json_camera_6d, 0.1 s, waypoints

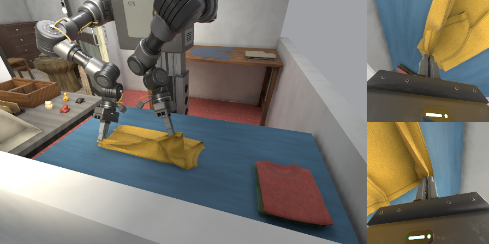R -346 65 799, -18 98 -8, -24 -12 -96, 4. L -47 40 720, 27 96 11, 17 -16 97, 3. Base. Camera 527, -1 -84 -54
{"right": {"position": [-0.346, 0.065, 0.799], "rotation": [0.954, 0.154, -0.258, -0.240, -0.124, -0.963], "gripper": 0.004}, "left": {"position": [-0.047, 0.040, 0.720], "rotation": [-0.948, 0.244, 0.203, 0.168, -0.157, 0.973], "gripper": 0.003}, "base": [0.000, 0.000, 0.000]}

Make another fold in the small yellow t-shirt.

{"right": {"position": [-0.346, 0.064, 0.806], "rotation": [0.954, 0.152, -0.259, -0.231, -0.182, -0.956], "gripper": 0.000}, "left": {"position": [-0.038, 0.051, 0.753], "rotation": [-0.982, 0.159, 0.100, 0.084, -0.106, 0.991], "gripper": 0.001}, "base": [0.000, 0.000, 0.000]}
